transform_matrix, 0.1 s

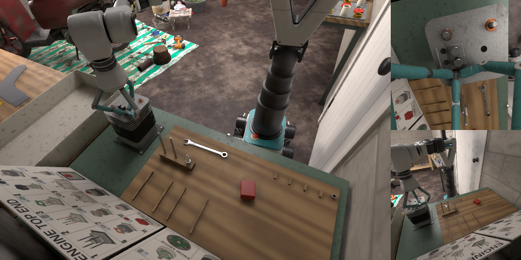R 536 -466 149, 0 0 -100, -61 79 0, 9, tips 0 -12 167, 10 6 167, -7 4 167. Base. Camera 905 -74 662, -57 -25 -78, -32 94 -7
matrix: -0.791 -0.611 -0.001 0.536 -0.611 0.791 0.001 -0.466 0.000 0.001 -1.000 0.149; gripper: 0.009; thumb: 0.000 -0.012 0.167; index: 0.010 0.006 0.167; middle: -0.007 0.004 0.167
base: 0.000 0.000 0.000

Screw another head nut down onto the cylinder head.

matrix: -0.995 -0.098 0.003 0.536 -0.098 0.995 -0.005 -0.466 -0.002 -0.005 -1.000 0.150; gripper: 0.000; thumb: 0.000 -0.004 0.162; index: 0.001 0.000 0.161; middle: 0.002 -0.001 0.161
